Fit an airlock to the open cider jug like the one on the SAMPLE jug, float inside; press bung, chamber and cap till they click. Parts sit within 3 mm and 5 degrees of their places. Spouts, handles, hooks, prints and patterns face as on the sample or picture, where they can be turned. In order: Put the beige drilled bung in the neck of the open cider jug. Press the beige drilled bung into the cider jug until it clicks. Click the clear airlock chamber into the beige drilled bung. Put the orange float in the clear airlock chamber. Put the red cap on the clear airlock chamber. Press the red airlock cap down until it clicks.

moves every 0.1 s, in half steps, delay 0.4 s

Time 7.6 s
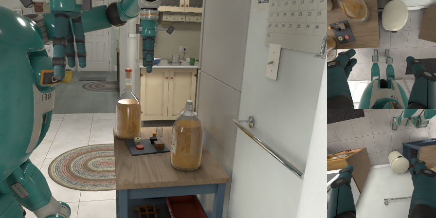C516 R451522390500600499492501600126t500425646i512574647m488574647e397484344 L485537496500600500507500400115t500567646i512434646m488434646e451495561

B502492498
B501494499
hold
hold
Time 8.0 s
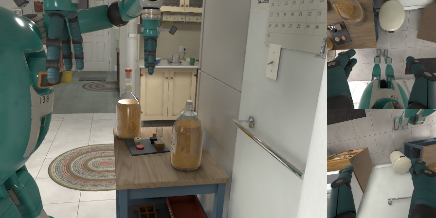C516 R452522383500600499493501600126t500425646i512574647m488574647e397484338 L487537489500600500506500400115t500567646i512434646m488434646e453495554

hold
hold
hold
hold
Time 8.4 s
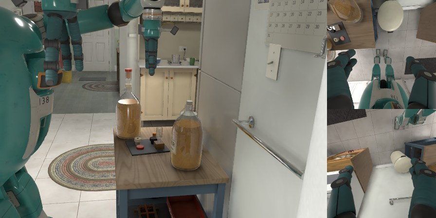C516 R452522382500600499493501600126t500425646i512574647m488574647e397484337 L487537487500600500506500400115t500567646i512434646m488434646e453495552

hold
hold
L496516519t500492500i500507500m500507500e490492522
L493534540t500487500i500513500m500513500e482496543
